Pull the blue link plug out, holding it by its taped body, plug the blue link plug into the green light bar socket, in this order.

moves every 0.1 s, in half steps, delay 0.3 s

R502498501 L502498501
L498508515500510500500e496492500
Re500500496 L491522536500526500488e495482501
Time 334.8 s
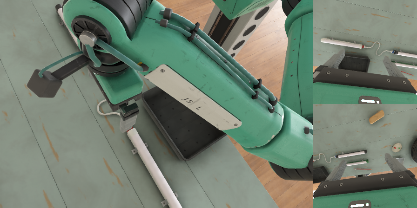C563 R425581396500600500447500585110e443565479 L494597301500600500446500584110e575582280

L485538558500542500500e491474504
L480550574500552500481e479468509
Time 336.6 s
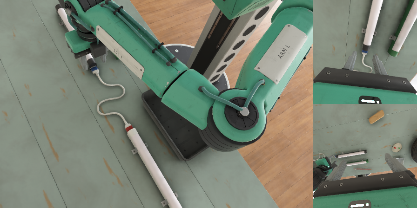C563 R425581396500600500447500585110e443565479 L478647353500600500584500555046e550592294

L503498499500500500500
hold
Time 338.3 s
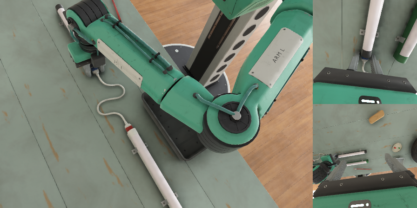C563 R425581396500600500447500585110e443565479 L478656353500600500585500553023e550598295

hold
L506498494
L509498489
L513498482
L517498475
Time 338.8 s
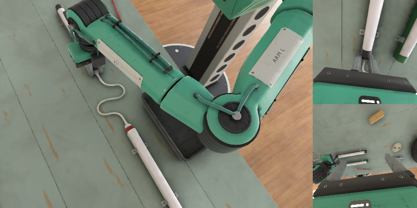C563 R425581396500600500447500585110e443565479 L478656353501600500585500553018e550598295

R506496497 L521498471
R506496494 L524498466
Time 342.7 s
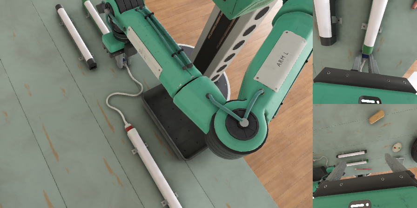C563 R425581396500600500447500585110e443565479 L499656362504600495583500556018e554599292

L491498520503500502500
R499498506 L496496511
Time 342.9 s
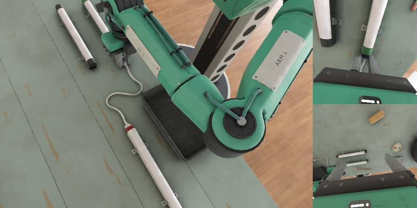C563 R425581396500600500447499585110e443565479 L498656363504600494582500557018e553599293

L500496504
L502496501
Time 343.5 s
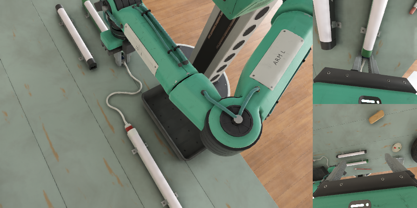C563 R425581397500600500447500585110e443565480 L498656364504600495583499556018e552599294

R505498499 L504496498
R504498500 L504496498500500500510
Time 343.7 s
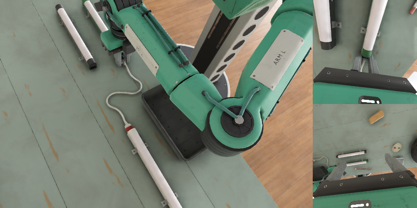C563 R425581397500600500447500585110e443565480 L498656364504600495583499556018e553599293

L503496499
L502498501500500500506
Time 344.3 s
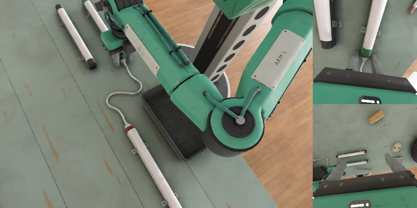C563 R425581396500600500447500585110e443565479 L498655364504600495583499556034e553599293

L503440499
L505424496500500500509
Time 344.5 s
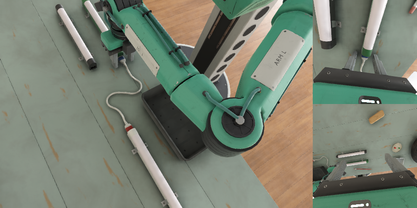C563 R425581396500600500447500585110e443565479 L498655364504600495583499556049e553599293

L509416489
L513418482
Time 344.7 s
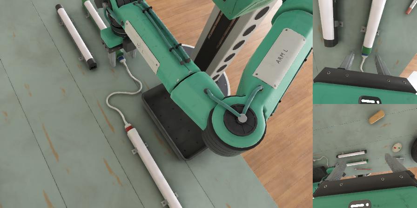C563 R425581396500600500447500585110e443565479 L498652364504600495583499556059e552596293

L513430482
L512448486
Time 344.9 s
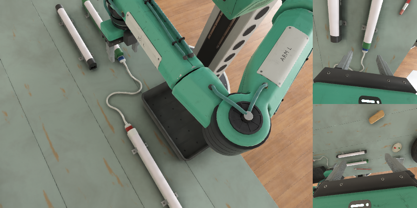C563 R425581396500600500447500585110e443565479 L498644363504600495583499556068e552592292

L507470492
L504490498500500500503
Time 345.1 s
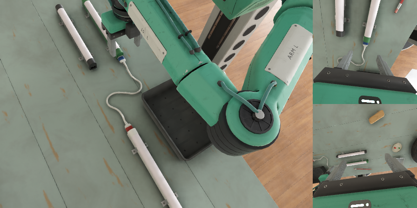C563 R425581396500600500447500585110e443565479 L499635362504600496583500556068e553588291

hold
hold
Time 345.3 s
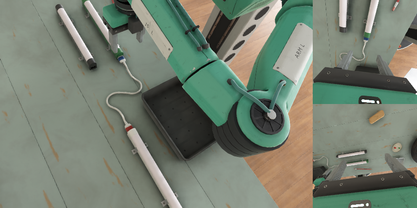C563 R425581396500600500447500585110e443565479 L500629360504600496583500556068e555585290

hold
hold
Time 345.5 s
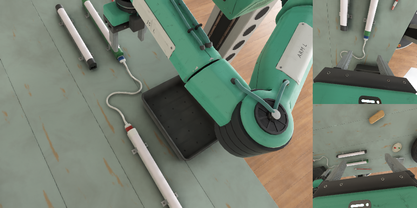C563 R425581396500600500447500585110e443565479 L501628360504600496583499556071e555584290

hold
hold
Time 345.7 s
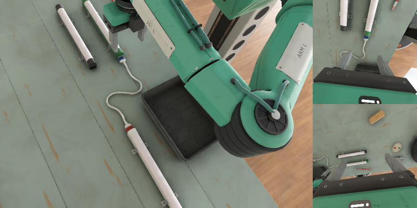C563 R425581396500600500447500585110e443565479 L501628360504600496583499556071e555584290

hold
hold
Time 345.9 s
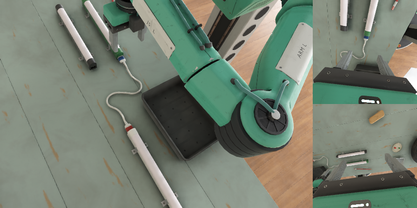C563 R425581396500600500447500585110e443565479 L501628360504600496583499556071e555584290

hold
hold
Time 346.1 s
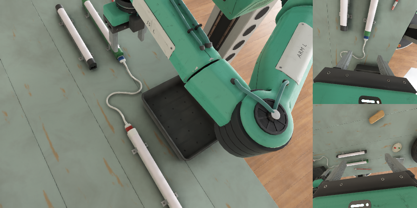C563 R425581396500600500447500585110e443565479 L501628360504600496583499556071e555584290

hold
hold
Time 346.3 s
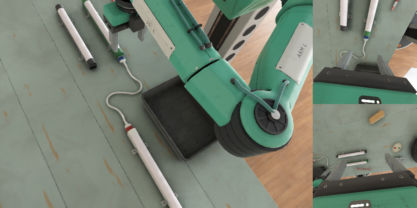C563 R425581396500600500447500585110e443565479 L501628360504600496583499556071e555584290

done
